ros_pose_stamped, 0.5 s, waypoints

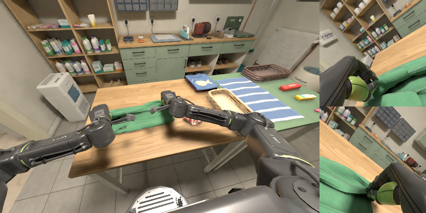R 554 -137 33, 43 -1 -90, 90 1 43, 0, tips 13 43 125, 21 50 126, 1 50 126, -13 47 121, -28 49 109. L 486 165 60, 45 14 -88, -84 -27 -47, 0, tips 15 -49 120, 21 -59 126, 3 -55 124, -12 -51 122, -28 -54 109. Base. Head -12 45. Camera 101 -17 471, 69 -15 -71, -21 -98 0
right_pose: {position: {x: 0.5537, y: -0.1373, z: 0.0326}, orientation: {x: 0.686, y: 0.694, z: 0.152, w: 0.161}}
right_gripper: {position: 0.0000}
right_thumb: {thumb_x: 0.0129, thumb_y: 0.0433, thumb_z: 0.1248}
right_index: {index_x: 0.0211, index_y: 0.0503, index_z: 0.1256}
right_middle: {middle_x: 0.0013, middle_y: 0.0505, middle_z: 0.1259}
right_ring: {ring_x: -0.0127, ring_y: 0.0469, ring_z: 0.1214}
right_little: {little_x: -0.0281, little_y: 0.0488, little_z: 0.1088}
left_pose: {position: {x: 0.4861, y: 0.1646, z: 0.0595}, orientation: {x: -0.785, y: 0.569, z: -0.145, w: 0.197}}
left_gripper: {position: 0.0000}
left_thumb: {thumb_x: 0.0155, thumb_y: -0.0487, thumb_z: 0.1205}
left_index: {index_x: 0.0208, index_y: -0.0594, index_z: 0.1260}
left_middle: {middle_x: 0.0031, middle_y: -0.0552, middle_z: 0.1244}
left_ring: {ring_x: -0.0124, ring_y: -0.0511, ring_z: 0.1218}
left_little: {little_x: -0.0277, little_y: -0.0537, little_z: 0.1093}
base: {forward: 0.0000, left: 0.0000, turn_left: 0.000}
head: {pan: -0.209, tilt: 0.785}

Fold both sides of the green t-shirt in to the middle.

right_pose: {position: {x: 0.5535, y: -0.1373, z: 0.0312}, orientation: {x: 0.685, y: 0.693, z: 0.157, w: 0.161}}
right_thumb: {thumb_x: 0.0196, thumb_y: 0.0797, thumb_z: 0.1057}
right_index: {index_x: 0.0190, index_y: 0.0295, index_z: 0.1160}
right_middle: {middle_x: 0.0046, middle_y: 0.0393, middle_z: 0.1197}
right_ring: {ring_x: -0.0126, ring_y: 0.0471, ring_z: 0.1211}
right_little: {little_x: -0.0279, little_y: 0.0487, little_z: 0.1087}
left_pose: {position: {x: 0.4859, y: 0.1644, z: 0.0572}, orientation: {x: -0.785, y: 0.569, z: -0.144, w: 0.197}}
left_gripper: {position: 0.0004}
left_thumb: {thumb_x: 0.0192, thumb_y: -0.0713, thumb_z: 0.1075}
left_index: {index_x: 0.0196, index_y: -0.0387, index_z: 0.1170}
left_middle: {middle_x: 0.0041, middle_y: -0.0481, middle_z: 0.1211}
left_ring: {ring_x: -0.0124, ring_y: -0.0510, ring_z: 0.1218}
left_little: {little_x: -0.0277, little_y: -0.0536, little_z: 0.1093}
